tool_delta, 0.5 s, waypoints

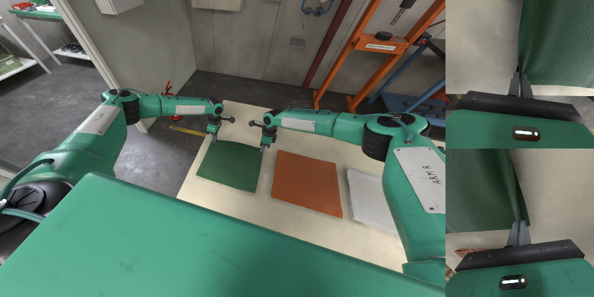R 216 669 466, -5 99 -14, 30 15 94, 4. L -46 668 540, -3 99 -16, -30 -16 -94, 5. Base. Head 17 54. Camera 1489, 0 82 58, 100 0 0

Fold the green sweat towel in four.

R500502497499500500519 L499498500500499500516 B500501500 E498500
